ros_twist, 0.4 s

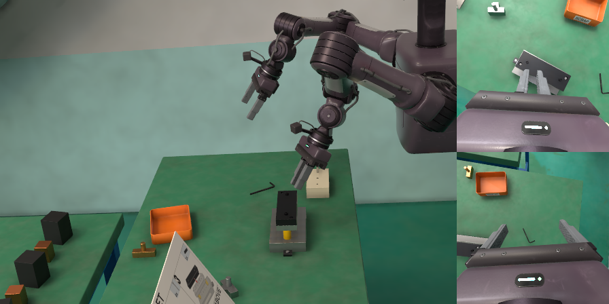R 571 -201 285, 56 3 -83, 20 -97 10, 110. L 423 118 176, 49 19 -85, 39 -92 2, 16. Base. Camera 363 1847 1053, 13 -91 -41, -99 -10 -9

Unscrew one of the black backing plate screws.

right_twist: {linear: {x: 0.001, y: -0.001, z: 0.000}, angular: {x: 0.00, y: 0.00, z: 0.00}}
right_gripper: {position: 0.110}
left_twist: {linear: {x: -0.041, y: -0.108, z: -0.032}, angular: {x: 0.01, y: 0.12, z: -0.04}}
left_gripper: {position: 0.016}
cmd_vel: {linear: {x: 0.000, y: 0.000}, angular: {z: 0.000}}
